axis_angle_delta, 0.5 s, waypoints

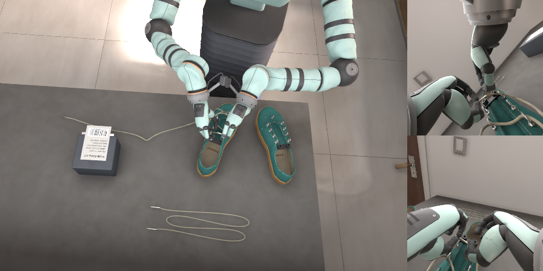R 624 29 115, 7 57 -82, 100 -2 7, 7, tips 15 25 91, 15 53 91, 5 36 62. L 623 59 106, 51 -12 -85, -85 10 -52, 0, tips 15 -32 90, 16 -43 92, 5 -38 54. Base. Camera 1020 50 1014, -39 -5 -92, -28 96 6

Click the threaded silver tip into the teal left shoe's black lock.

right position: 0.0 0.2 0.1; rotation: 0.73 0.67 -0.15 0.2; gripper: 0.7; thumb: 0.0 0.0 0.0; index: 0.0 0.0 0.0; middle: 0.0 0.0 0.0
left position: 0.1 0.3 0.4; rotation: 0.26 -0.53 -0.81 1.6; thumb: 0.2 -0.4 -0.2; index: 0.0 0.4 -0.2; middle: 0.0 0.0 0.0
base: 0.0 0.0 0.0
